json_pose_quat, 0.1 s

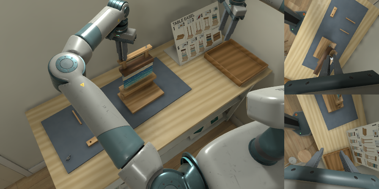R 633 -365 390, 0 0 -100, 97 -25 0, 69. L 709 150 346, 1 1 -100, 63 78 1, 12. Base. Camera 11 326 1061, 53 -21 -82, -37 -93 -1
{"right": {"position": [0.633, -0.365, 0.390], "rotation": [0.002, -0.792, -0.611, 0.001], "gripper": 0.069}, "left": {"position": [0.709, 0.150, 0.346], "rotation": [0.003, 0.332, 0.943, 0.006], "gripper": 0.012}, "base": [0.000, 0.000, 0.000]}

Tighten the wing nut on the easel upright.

{"left": {"position": [0.709, 0.149, 0.346], "rotation": [0.004, 0.317, 0.948, 0.006], "gripper": 0.000}}
